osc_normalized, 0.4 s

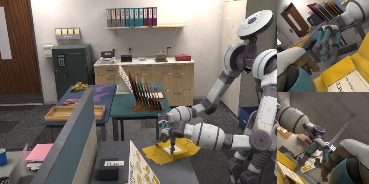R 676 -32 856, 36 75 -56, 8 57 81, 16, tips 21 32 153, 23 83 155, 8 54 93. L 693 82 852, 8 -25 -96, -25 93 -26, 79, tips 24 8 152, 21 -128 153, 9 -54 93. Base. Camera 1187 1667 1714, -19 -94 -28, -98 20 -3

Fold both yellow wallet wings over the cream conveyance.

[0.000, 0.000, 0.000, 0.000, 0.000, 0.000, 0.73, 0.000, 0.005, -0.007, 0.000, 0.000, 0.000, 0.000, 0.000, 0.000, 0.000, 0.000, 0.000, 0.000, 0.000, 0.000, -0.34, 0.000, 0.000, 0.000, 0.000, 0.000, 0.000, 0.000, 0.000, 0.000, 0.000, 0.000, 0.000]
